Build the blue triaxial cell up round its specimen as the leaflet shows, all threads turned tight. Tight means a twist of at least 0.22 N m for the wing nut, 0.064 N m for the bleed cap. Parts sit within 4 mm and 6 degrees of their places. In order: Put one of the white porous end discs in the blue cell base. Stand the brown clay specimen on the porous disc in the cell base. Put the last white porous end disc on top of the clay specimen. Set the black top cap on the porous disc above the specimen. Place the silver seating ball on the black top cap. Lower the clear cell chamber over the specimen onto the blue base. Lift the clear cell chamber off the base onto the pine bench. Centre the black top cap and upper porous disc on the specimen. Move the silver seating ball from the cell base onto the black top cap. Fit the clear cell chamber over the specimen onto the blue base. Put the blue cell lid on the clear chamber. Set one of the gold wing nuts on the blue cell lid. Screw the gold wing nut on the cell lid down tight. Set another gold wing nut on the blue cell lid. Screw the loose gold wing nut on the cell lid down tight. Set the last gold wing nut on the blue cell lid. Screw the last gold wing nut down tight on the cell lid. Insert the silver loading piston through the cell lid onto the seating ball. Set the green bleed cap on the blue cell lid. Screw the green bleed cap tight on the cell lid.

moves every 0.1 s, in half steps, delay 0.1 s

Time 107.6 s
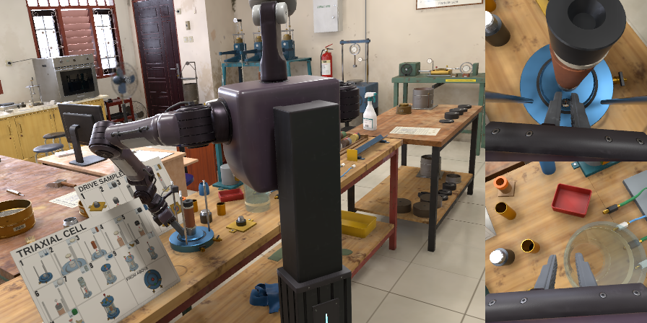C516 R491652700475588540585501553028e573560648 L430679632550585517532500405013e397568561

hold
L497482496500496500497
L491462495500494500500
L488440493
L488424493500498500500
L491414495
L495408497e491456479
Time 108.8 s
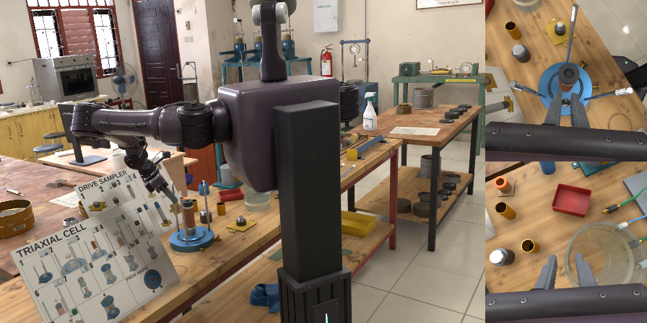C516 R491652700475588540585501553028e573560648 L428641631550585519535500406013e392550547

L550484514
L551500515500500500500
L542504511
L525502505
L509500500
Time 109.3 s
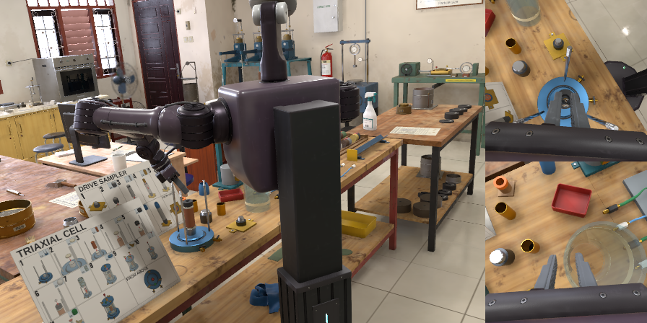C516 R491653700475588540585501553028e573560648 L439639635550585518535500406013e393550551

hold
L501498498
L501500498
L501512498
L503526499
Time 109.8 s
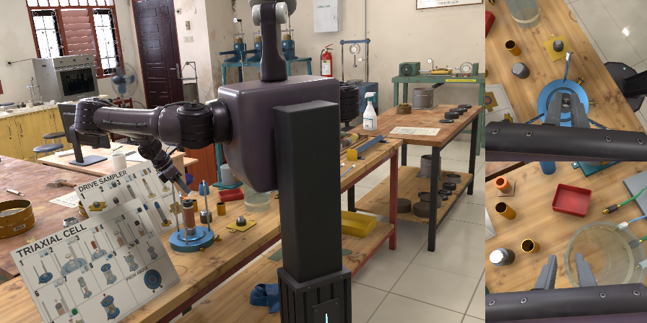C516 R491652700475588540585501553028e573560648 L439640635550585519535500406013e393550552

L503528499
L502522496
L502516496
L501510498502500501513
L501504498
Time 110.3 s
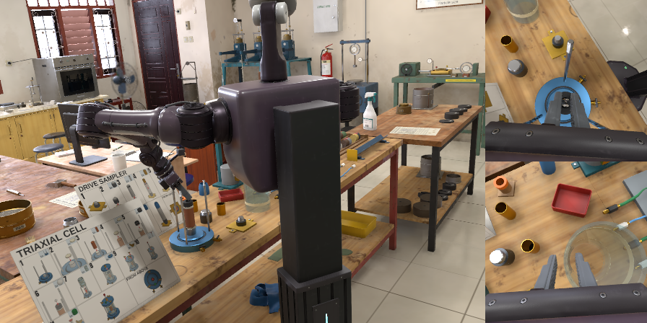C516 R491652700475588540585501553028e573560648 L439646635550585519535500406013e394553553

hold
hold
hold
hold
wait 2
R504498497 L501470498
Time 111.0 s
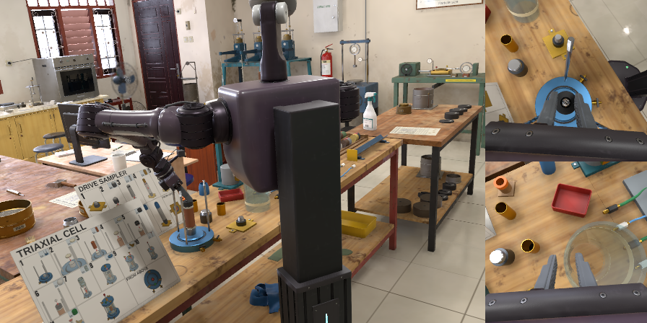C516 R491652700475588540585501553028e573560648 L439646635550585519535500406026e394553553

R505496498501500498500 L501438498500498500503
L493416496499492502500
R502496496 L480406491498484504504e497464469
L468404487498476504500
L458412481498470504500
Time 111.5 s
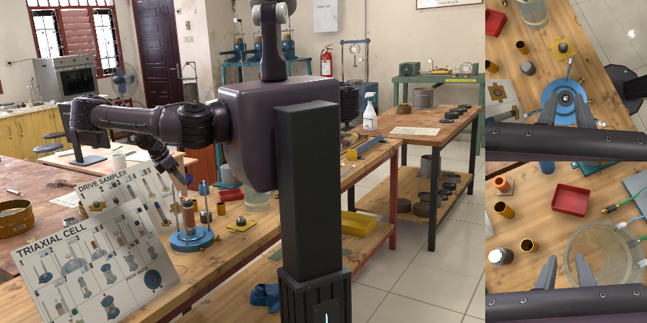C516 R491652700475588540585500553028e573560648 L435624633546586524546500411030e392545543

L451434477498464504500
L446454473496462503503
L446472470497464501500
L445480467499464502506
L446486466499462502500
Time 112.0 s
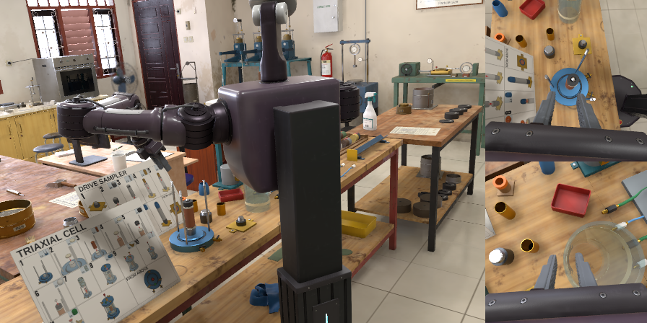C516 R491652700475588540585500553028e573560648 L419613626533587536574500432039e391547526

R504498497500500500472 L446486466499462502507
L445486467499462502500
L445486467497462501500
L444488465497462501500
L444486465499464502500
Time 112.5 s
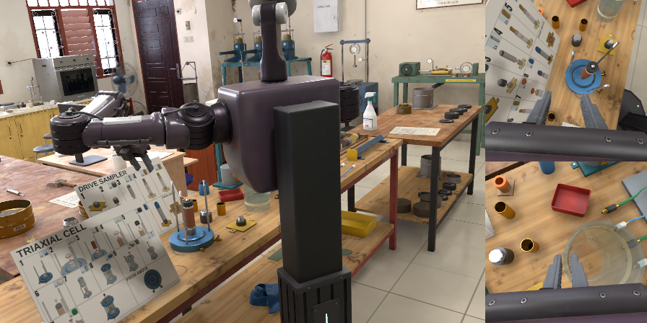C516 R491652700475588540585500553008e573560648 L403609617518588545593500464046e392553512

L446486466499464502500
L448486467497464501500
L456488471497470501500
L469492478499478502500
L484496487500488500500
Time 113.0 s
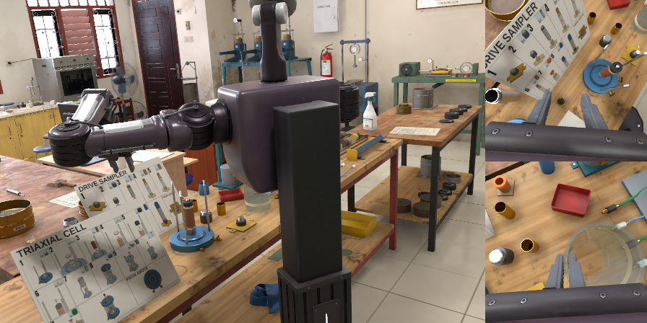C516 R491652700475588540585500553007e573560648 L390606609503588547600500493046e395557504

L497498496500496500500
hold
hold
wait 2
L505498498
R503500499
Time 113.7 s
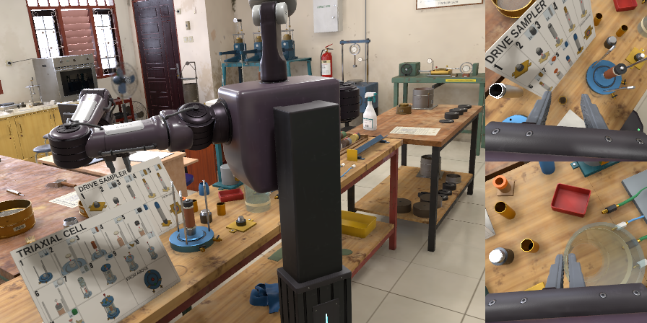C516 R491652700475588540585500553007e573560648 L389606609503588547600500494046e395557504

hold
hold
R504472497 L495498493500490500500
R500440496500498500500 L484500487500480500500
R492410486502492501500e507454499 L476502478502470501500
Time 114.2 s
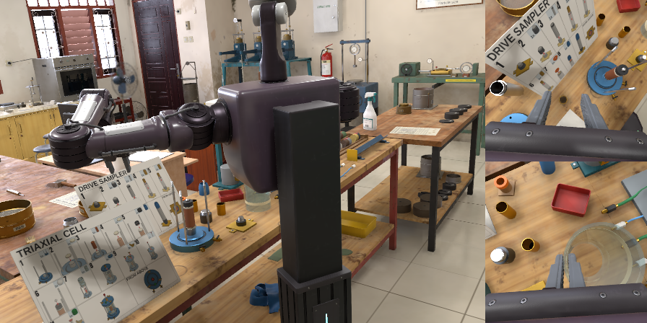C516 R491646700475589539585501553007e574557648 L387607608499588547600500502046e395558503

R485402469503486499500e506446497 L470502472502464501500
R473406453503478499500 L468502471500464500500
R460418439502472501500 L469502474500464500500
R454426434500468500500 L468504475499464502500
R455428432501466498500 L468504475499464502500
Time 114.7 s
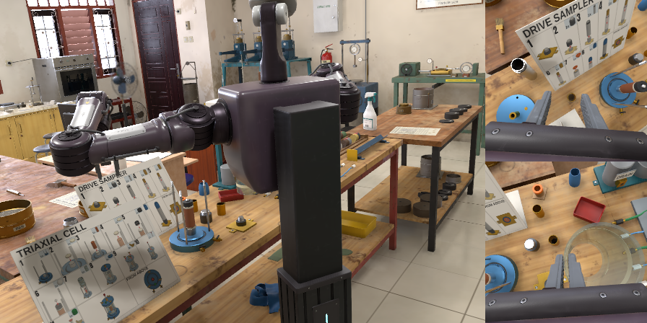C516 R482624686467588533571501570007e576545647 L378608600483588544594500535046e397561499

R456428430503466499500 L469504474500462500500
R455428428502466501500 L470504472500462500500e501504503
R455428428502466501500 L470502472499464502500e498504504
R457428429502466501500 L468502471499464502500e497500505
R457430429500466500500 L470504472500462500500
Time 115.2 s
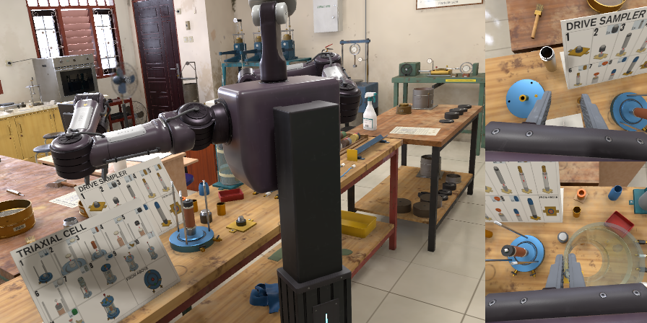C516 R469605667458588521545500589007e572536645 L368610593469588535575500566046e397562498

R457430429500468500500 L472504473500464500500
R458430431502468501500 L471504475500464500500
R460432432502468501500e481484494 L472504473499464502500e495476509
R465446440502472501500e467472486 L477502476499470502500e496472507
R472460448503476499500 L482502479500474500500e494476511
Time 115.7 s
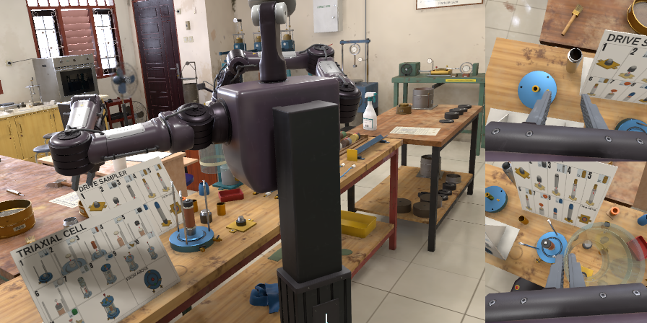C516 R457588648453588507516501599007e565528642 L360611586459588523550500587046e397559499

R474466452503478499500e482484492 L485500482500476500500e495478509
R475476454502478501500e471490491 L485500482500478500500e497478510
R477488458502480501500 L486504481500478500500e498484512
R477490458502480501500e484496496 L485502482500478500500e495482513
R478494456502480501500 L486502483500480500500e497484514
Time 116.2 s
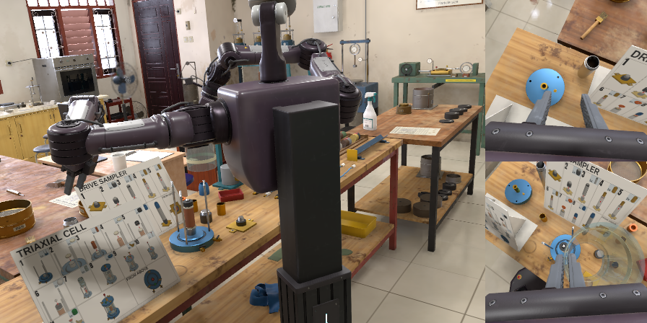C516 R450583636453588498496500600007e558525640 L355612582456588515531500595046e396553500

R476500457503480499500e481496494 L486504481500478500500e495484513
R477504455502480501500e464502491 L484502480499478502500e495484513
R477506455502480501500e464504491 L485502478499478502500e496486516
R479510459502482501500 L484500480500476500500e495486518
R484518466502484501500 L481502476500474500500e495486518
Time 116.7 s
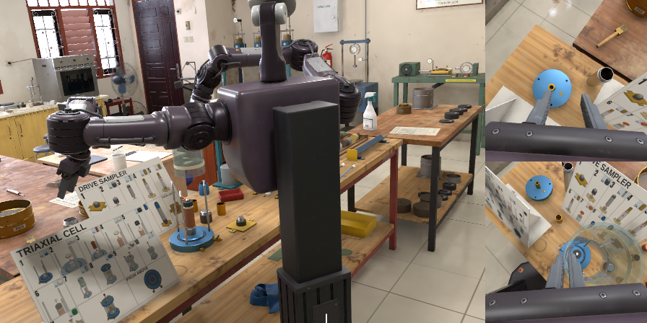C516 R442585624454588489477500597007e550525638 L349613578453588505511500599046e396547503

R488520473502488501500 L479504472500470500500e495488518
R495512484502494501500 L477502471500466500500e495478525
L476502469500464500500e498464529
R505496498 L476502469499464502500e501454532
L478502470499466502500e500456537
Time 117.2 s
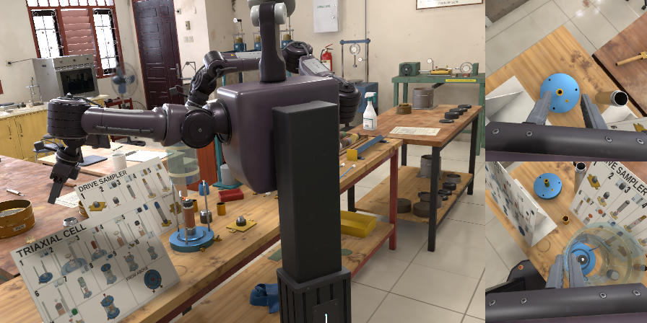C516 R440589621455588487472500596007e547526637 L342614571454588490478500598046e395539509

L482502474500472500500e503458536
L486500481502480501500e504462530
L495498488502490501500
L503496495500496500500
hold
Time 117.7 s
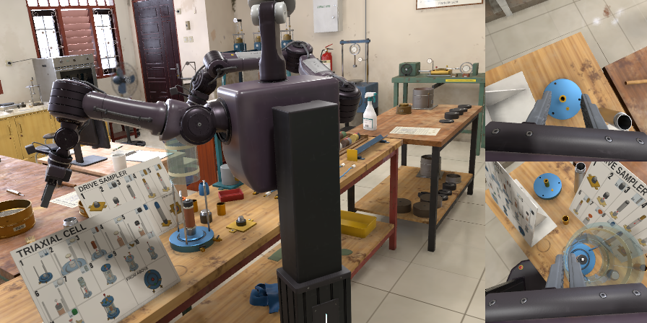C516 R440589621455588487472500596007e547526638 L338615567457588483463500593046e396532514

hold
hold
hold
L503496495
hold
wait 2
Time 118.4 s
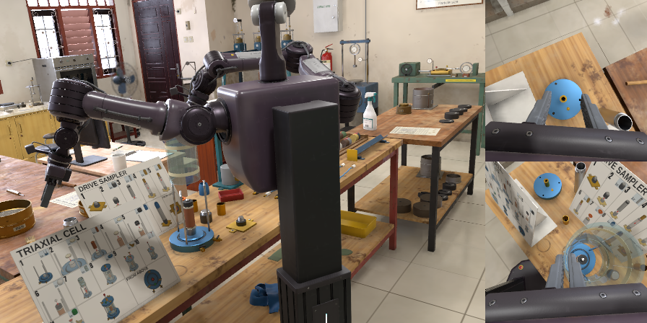C516 R440589621455588487472500596007e547526638 L338615567456588482463500593046e396532514

R503524499
R502554501502498501500
R502576501
R503586499
R504592497
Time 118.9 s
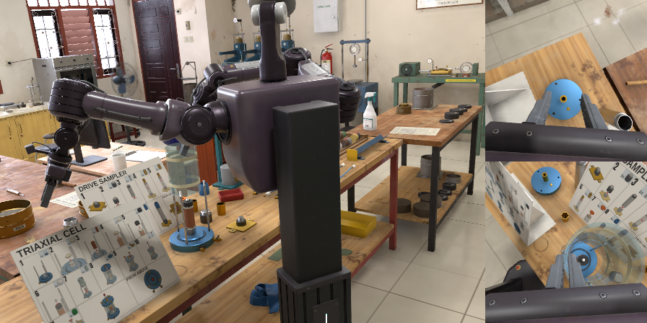C516 R440605621455588487471499596007e546534640 L338615567456588482463500593046e396532514

R505590498
R505590498
R504590497
R503590499
R504582500
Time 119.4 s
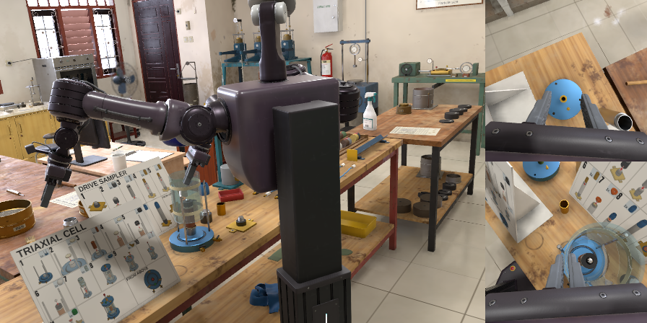C516 R439631621455588487471500596007e542548642 L338615567456588482463500593046e396532514

R504562500
R504540497
R505526498
R504518497
R503514499
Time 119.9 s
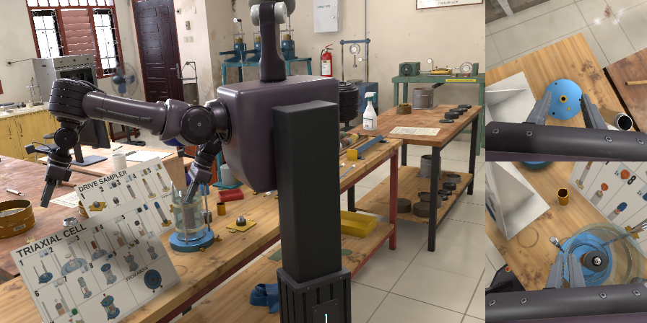C516 R440644621455588487471500596007e541555642 L338615567456588482463500593046e396532514

R503512499500500500521
R503506499
L502498496
hold
hold
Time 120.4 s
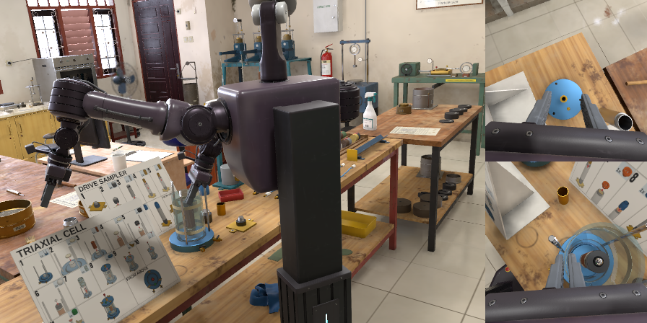C516 R440645621455588487471500596014e540556642 L338615567456588483463500593046e396532514

hold
hold
hold
hold
hold
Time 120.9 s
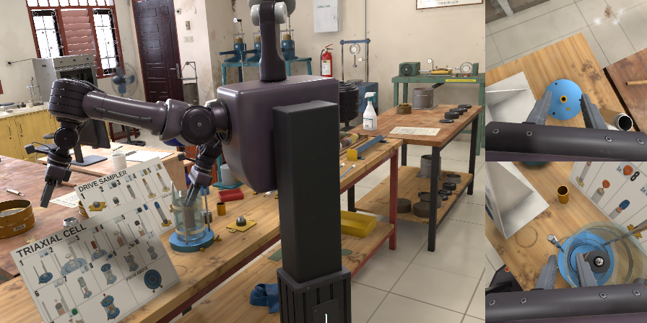C516 R440646621455588487471500596028e540556642 L338615567456588482463500593046e396532514

hold
R503470499 L518498508500510500500e504486505
R504438497 L537496520500518500500e511472506
R507412499500502500500 L553494529502526501500e515462506
R514400503500504500500 L561496534502532501500e514466503
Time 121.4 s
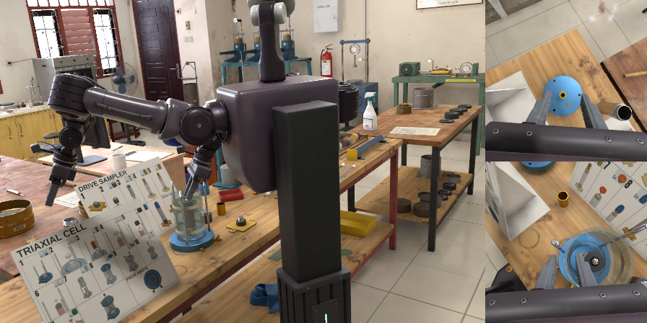C516 R440635621455588487471500596028e542550642 L344615571455588488474500597046e398527514

R533408514500514500500 L565496536500534500500
R555428524500524500505 L564498537500532500500
R571452532500532500500 L563498539500534500500
R580472537499536502511e577484510 L563498539500534500500
R584480537499536502500 L564498537500534500500
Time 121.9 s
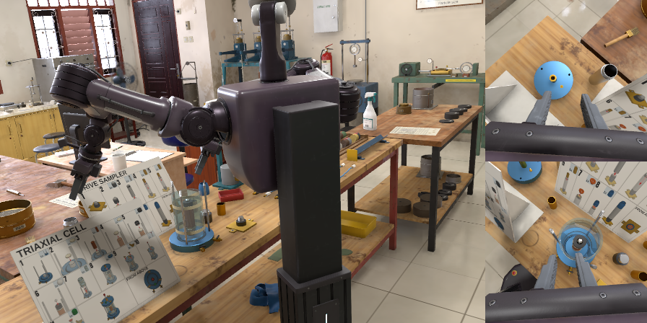C516 R455617628452588498495500600028e560541645 L361615582453588503506500600046e400524513

R586480538500536500517 L566498538501534498500
R584480537500536500500 L564498537501532498500
R584480537500538500505 L561498534500530500500
R584480537500538500500 L549498527500526500500
R584480537500536500500 L535498519500518500500
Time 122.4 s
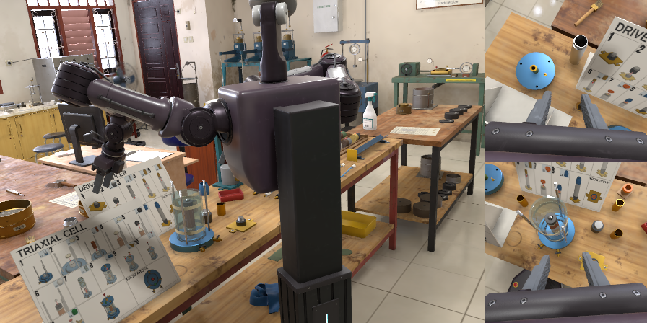C516 R480611640454587516533500594050e582539645 L378615592456588517537501593046e400523514

R586480538500536500500e570490481 L520498509500510500500
R587480537500538500500 L508498502
R585480536502536501500
R587480537502536501500
R587480537500538500500
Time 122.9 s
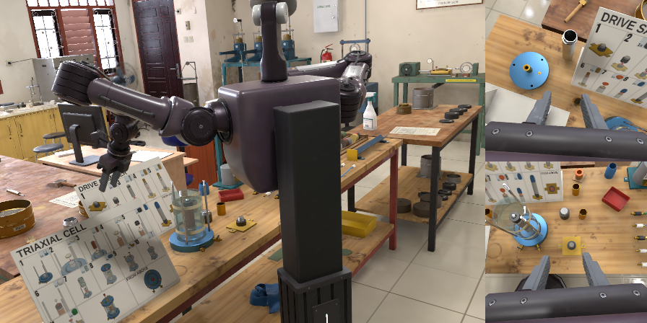C516 R501606650461587530561500579050e601538638 L380615593457588518539501592046e400523514

R587480537500538500500
R587480537500536500500e548500467
R589480538501536498500
R587480537501536498500e543500467
R584482535500536500500e538490464
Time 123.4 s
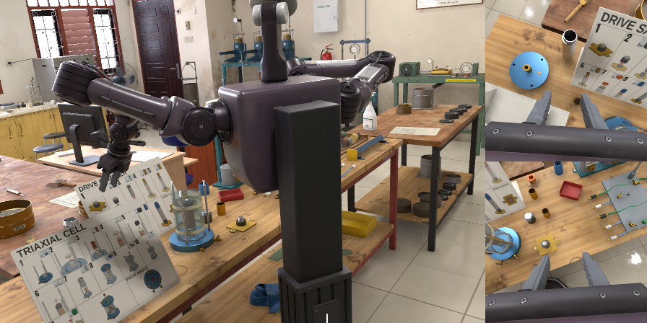C516 R525601661473587542585500553050e616539628 L380615593457588518539501592046e400523514

R570484527500530500500e529486468
R551488519502522501500e517490477
R526492510501512498500
R508496502
hold
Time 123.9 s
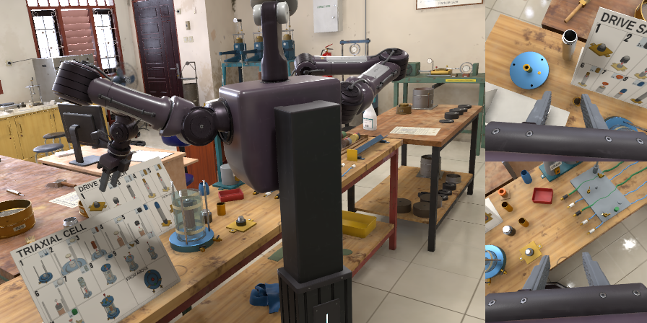C516 R536598666481587546593500538050e621537623 L380615593457588518539501592046e400523514

hold
hold
hold
B499501495
B496506482
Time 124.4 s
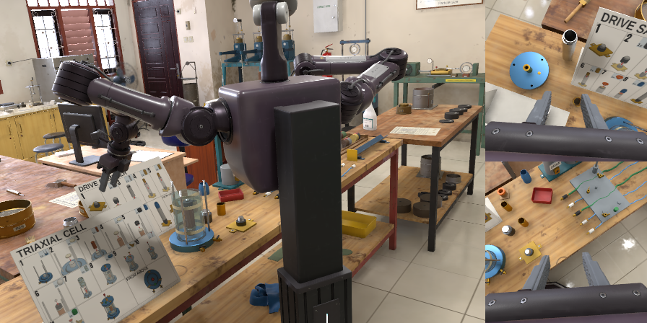C516 R537598665482587546593500537050e622537622 L380615594457588518540501592046e400523515

B492512464
R501498494 B488516449
R499496493502500501500 B487518442
B487519442
B488517448
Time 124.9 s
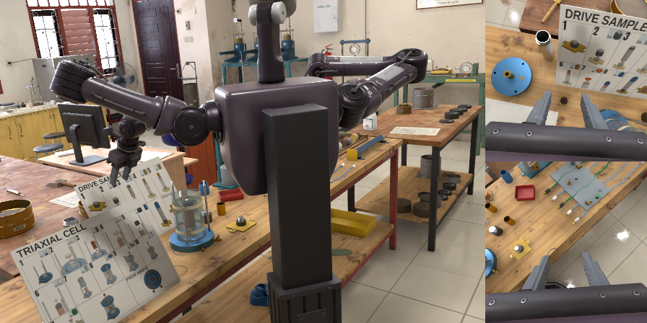C516 R555598652490586549598500520050e630537594 L388615611461588526556500583046e392523529

B491512461
B496506480
hold
hold
hold
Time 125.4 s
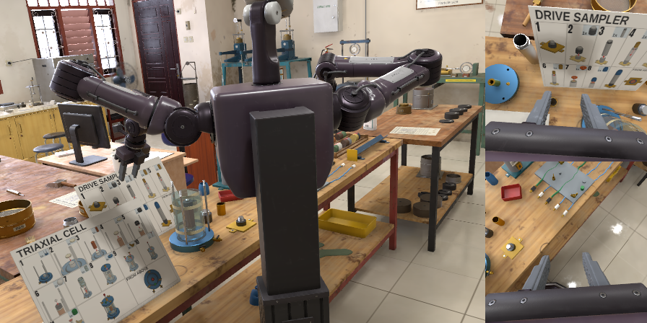C516 R561599647494587550599500512050e632537583 L391615618463588528562501579046e390523536

hold
hold
hold
hold
hold
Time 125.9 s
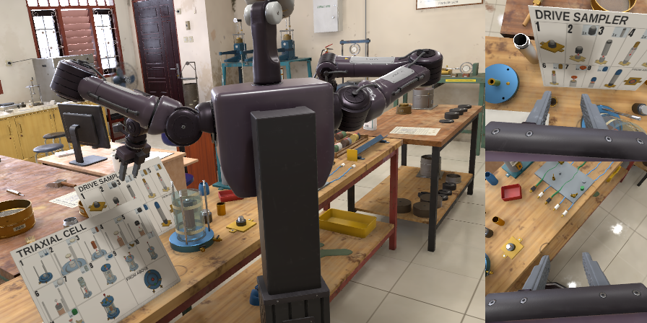C516 R561598646494586550599500512050e632537583 L391615617463588529562501579046e390523536

hold
L498500495500498500500
L486512483500490500500
L471528470500480500500
L457542458500472500500
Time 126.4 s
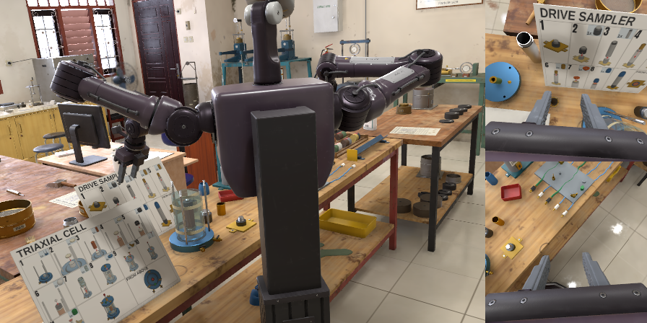C516 R561599646494586550599500512050e632537583 L388618615461588525556501583046e389524535

L448548449500466500500
L447550448502462501500
L448552446502462501500
L448552444499464502500
L449550447499464502500
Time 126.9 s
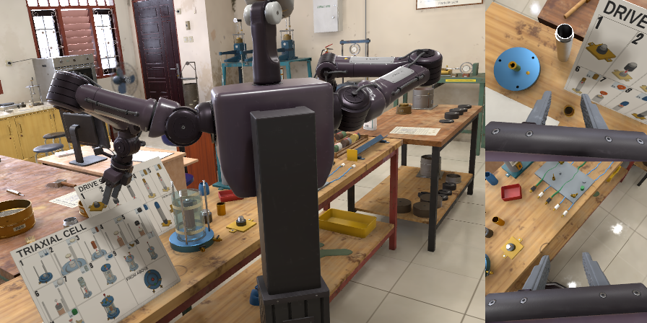C516 R561598646494586550599500512050e632537583 L372634599454588509521501598046e386531534

L449550447500462500500
L449550447500462500500
L448550446500464500500
L450550445500464500500
L452550446499462502500
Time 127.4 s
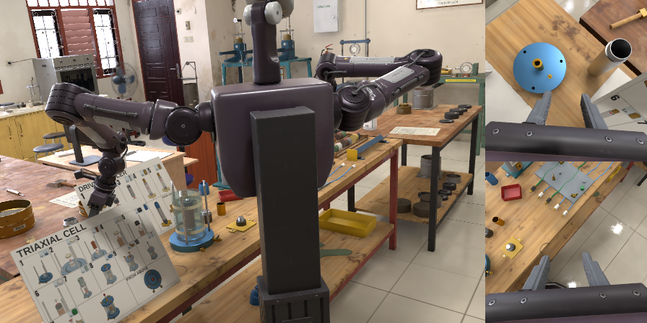C516 R561598646494586550599500512050e632537583 L359647587454588494489500599046e384539534

L451550448499464502500
L450552445500464500500
L452550446502464501500
L453548449502464501500
L454546452500464500500
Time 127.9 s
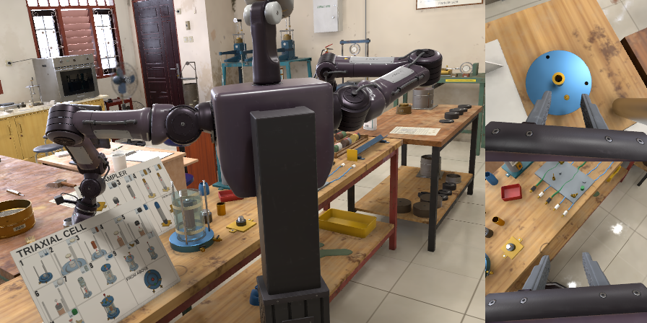C516 R561598646494586550599500512050e632537583 L344662573458588479455500589046e382553531

L464540457499470502500
L476530469499480502500
L489512483500490500500
hold
hold
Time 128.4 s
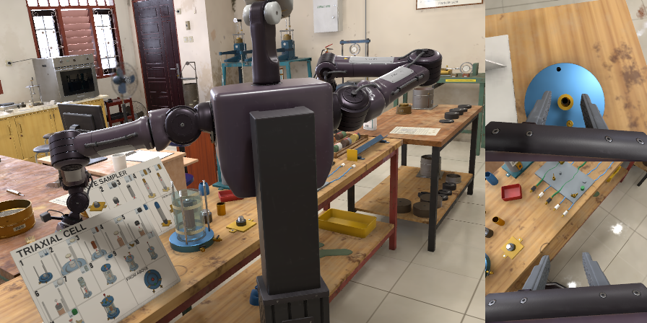C516 R561598646494586550599500512050e632537583 L338669566463588472440501580046e382566528

L503498499
hold
hold
hold
hold
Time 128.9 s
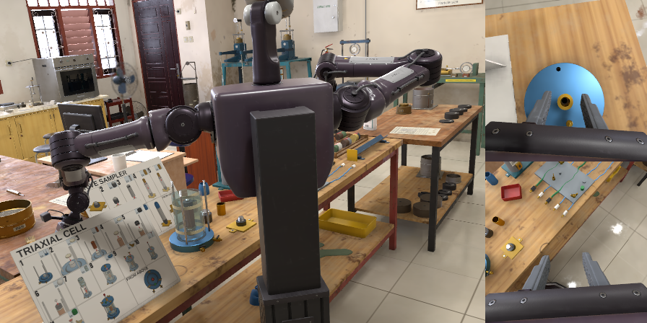C516 R561598646494586550599500512050e632537583 L338669567462588472440501580046e383566528

L504514497
L504532497
L504540497
L501538498
L503530499
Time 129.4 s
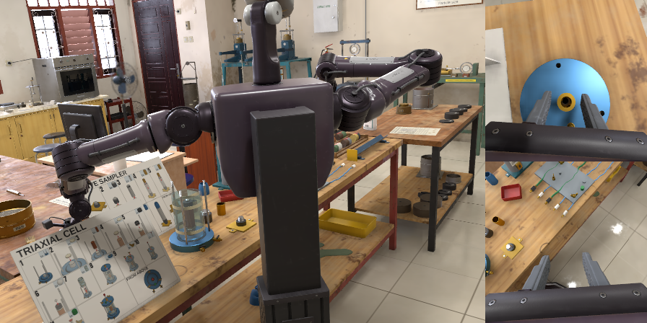C516 R561598646494586550599500512050e632537583 L338677566463588471440501580046e384575527

L503520499
hold
hold
hold
L503498499502500501460
L503498499502500501460
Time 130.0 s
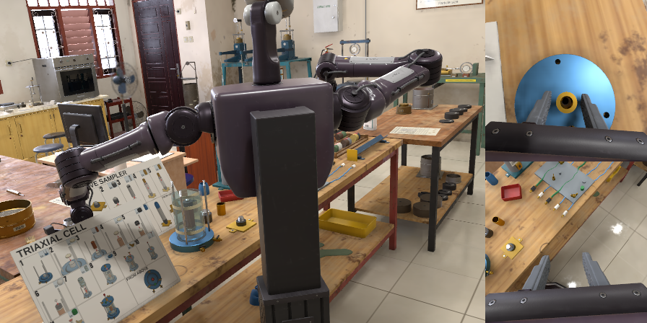C516 R561598646494586550599500512050e632537583 L338680567462588472440500580046e385578527

L501498498500500500460
L502498496500500500460
hold
hold
hold
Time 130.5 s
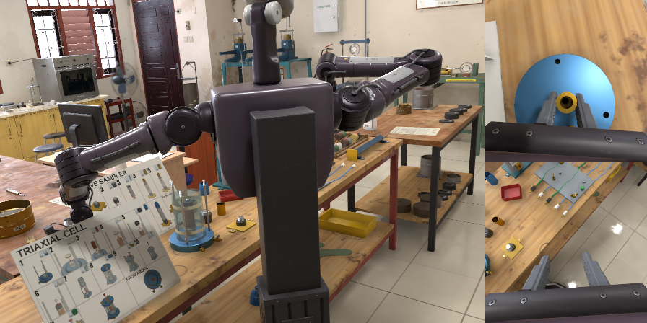C516 R561598646494586550599500512050e632537583 L338680567462588472440500580027e385577527

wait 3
L502468496
L503436499
L506398510500506504500
L526376523500512504500
L543376533501518503500
